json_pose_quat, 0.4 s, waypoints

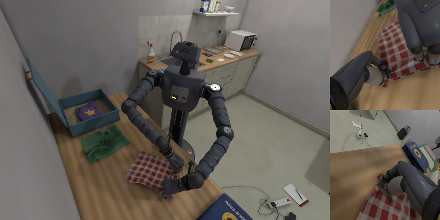R 515 123 819, 0 0 -100, 3 100 0, 0, tips 14 39 125, 21 52 126, 2 52 126, -12 47 122, -27 49 110. L 665 121 818, 1 -4 -100, -17 98 -4, 0, tips 16 -37 125, 21 -49 125, 8 -49 125, -12 -47 122, -28 -49 109. Base. Camera 1068 160 1690, -76 -20 -62, -32 94 9
{"right": {"position": [0.515, 0.123, 0.819], "rotation": [0.001, 0.016, 1.000, -0.002], "gripper": 0.000, "thumb": [0.014, 0.039, 0.125], "index": [0.021, 0.052, 0.126], "middle": [0.002, 0.052, 0.126], "ring": [-0.012, 0.047, 0.122], "little": [-0.027, 0.049, 0.110]}, "left": {"position": [0.665, 0.121, 0.818], "rotation": [0.001, -0.087, 0.996, -0.019], "gripper": 0.000, "thumb": [0.016, -0.037, 0.125], "index": [0.021, -0.049, 0.125], "middle": [0.008, -0.049, 0.125], "ring": [-0.012, -0.047, 0.122], "little": [-0.028, -0.049, 0.109]}, "base": [0.000, 0.000, 0.000]}

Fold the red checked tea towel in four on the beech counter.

{"right": {"position": [0.516, 0.118, 0.845], "rotation": [0.002, 0.017, 1.000, 0.003], "thumb": [0.022, 0.084, 0.098], "index": [0.018, 0.025, 0.112], "middle": [0.005, 0.038, 0.118], "little": [-0.027, 0.050, 0.109]}, "left": {"position": [0.665, 0.119, 0.846], "rotation": [0.002, -0.087, 0.996, -0.015], "thumb": [0.022, -0.080, 0.099], "index": [0.019, -0.026, 0.113], "middle": [0.005, -0.039, 0.119], "little": [-0.028, -0.050, 0.109]}}
